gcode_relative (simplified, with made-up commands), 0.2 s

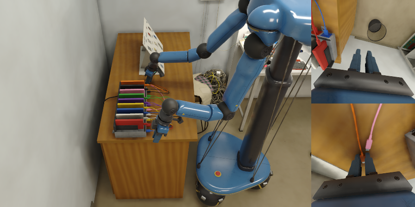R 648 -220 766, 24 -8 -97, 31 95 0, 15. L 481 408 909, 28 8 -96, -27 96 0, 18. Base. Camera 322 1218 1915, 14 -72 -68, -98 -18 -1

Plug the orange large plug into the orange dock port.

T1 G91 G1 X0.0 Y0.0 Z0.0 A0.0 B0.0 C0.0 S0.0
